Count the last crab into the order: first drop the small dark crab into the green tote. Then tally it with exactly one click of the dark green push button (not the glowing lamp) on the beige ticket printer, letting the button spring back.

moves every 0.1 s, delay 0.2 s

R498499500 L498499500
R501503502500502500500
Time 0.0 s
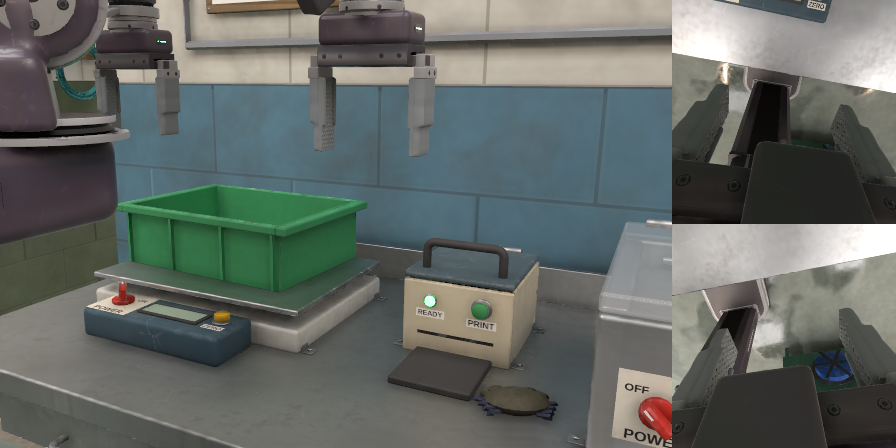C513 R507517411499600500589501454094e462409393 L431516468500600500589500454094e386412444

R507508505500505500500
R515517509500509500500
R523527515500514499500
R529533519500518499500
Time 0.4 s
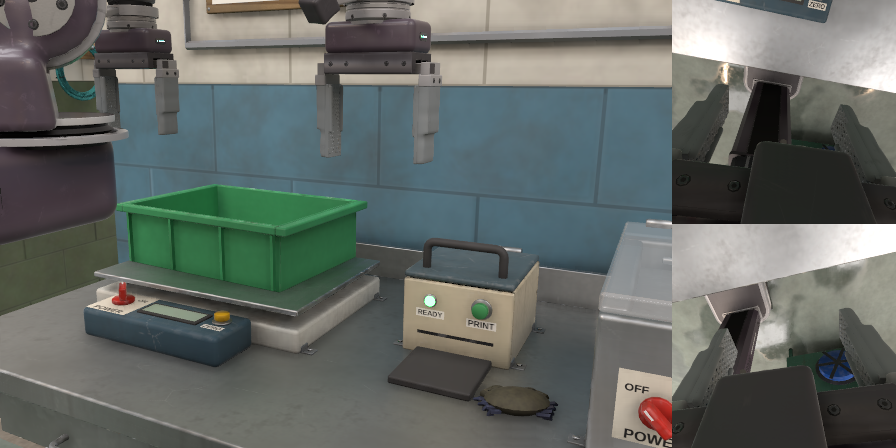C513 R510522413499600500585501447094e468412395 L431516468500600500589500454094e386412444

R531535520501519499500
R531535519501519499500
R530534519501519499500
R529534519501518499500
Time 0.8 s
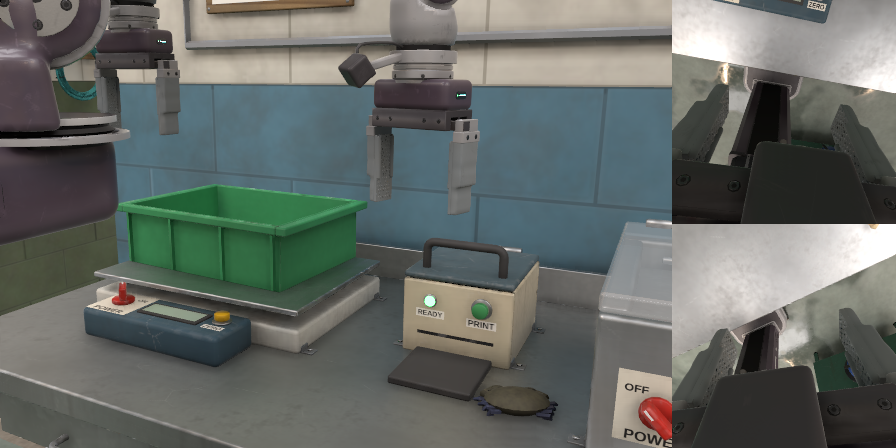C513 R524537422499600500567501426094e485424404 L432516468500600500589500454094e386412444

R529535519500518499500 L498499499
R530535519500519499500
R531534520501519498500
R530534519501519498500
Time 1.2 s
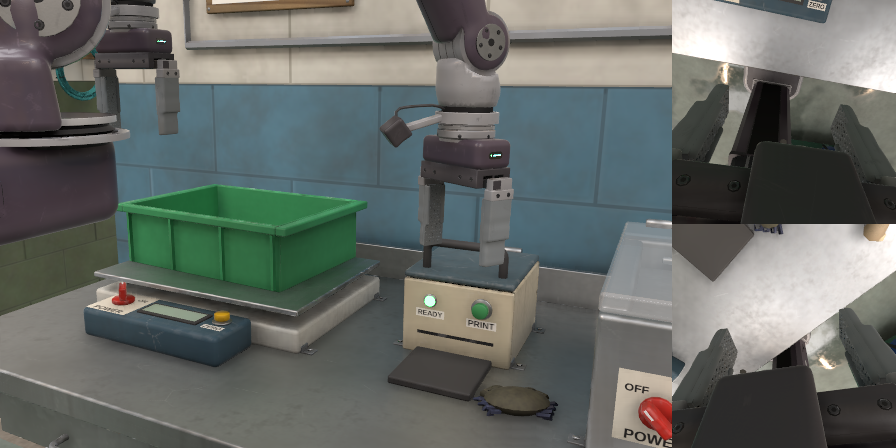C513 R537553430498600499544500410094e498441411 L431516468500600500589500454094e386412444

R528536518501519499500
R525537516501519499500
R522539513501519498500
R517542510501519498500
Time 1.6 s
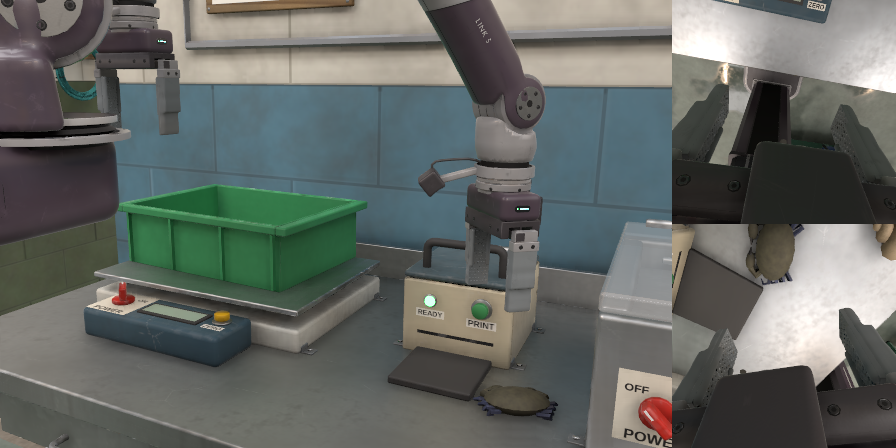C513 R549569438498600500517500401094e506461416 L432516468500600500589500454094e386412444

R511543508500518499500
R506537505500515499500
R503527502501511498500
R500515500501506498500
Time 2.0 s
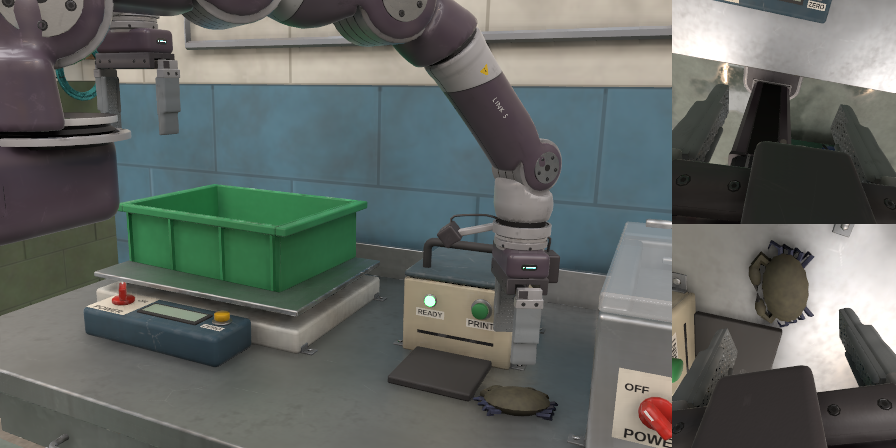C513 R555587441499600499491499400094e509483418 L432516468500600500589500454094e386412444

hold
hold
hold
R499499500500500500500
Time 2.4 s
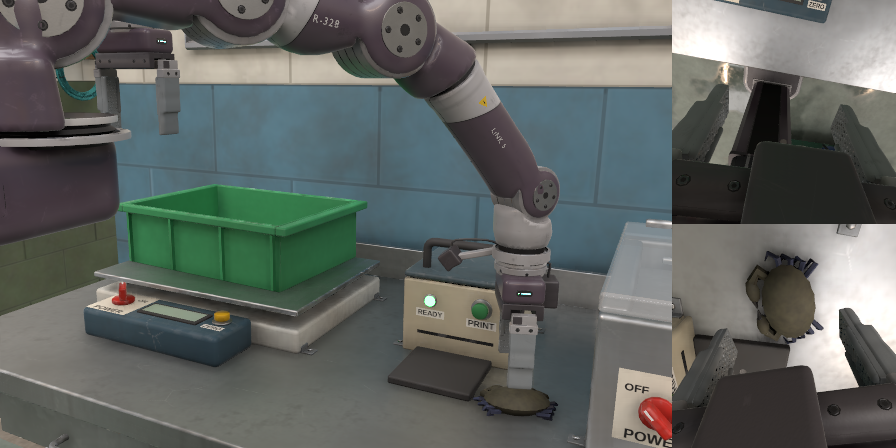C513 R555591441500600500485500401094e509486418 L431516468500600500589500454094e386412444

hold
R499500499
R501506499
R502513498
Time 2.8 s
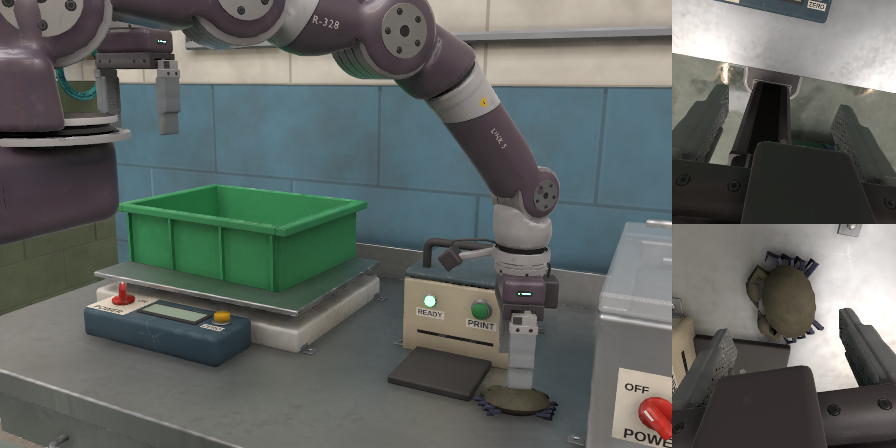C513 R555592441500600500485500401094e509487418 L432516468500600499589500454094e386412444

R502520498
R502524498500499500500
R501521499
R499515499
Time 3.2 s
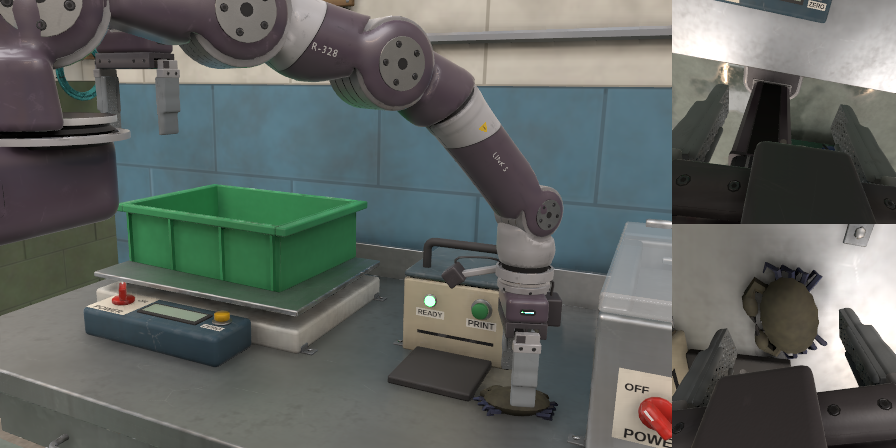C513 R557600441500600500486500401094e508499417 L432516468500600500589500454094e386412444

R498507499
hold
hold
R499499500500500499497
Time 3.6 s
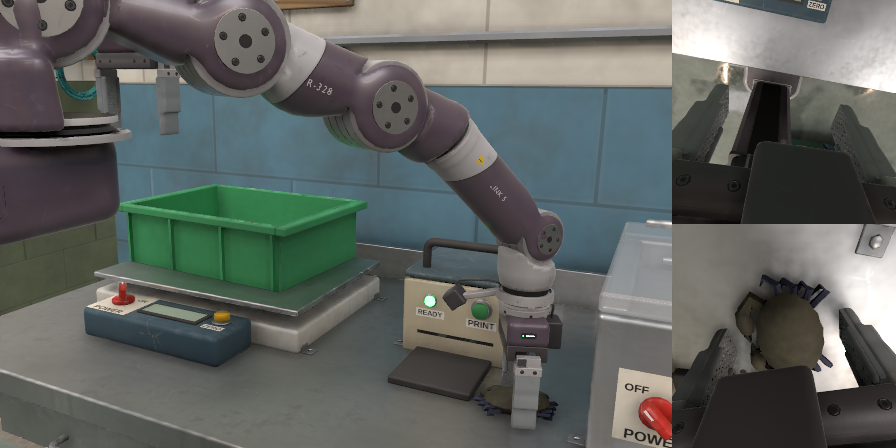C513 R557605441500600500486500401094e507505416 L431516468500600499589500454094e386412444

hold
R498499499500500500497
R498498499
R498498499500500500497
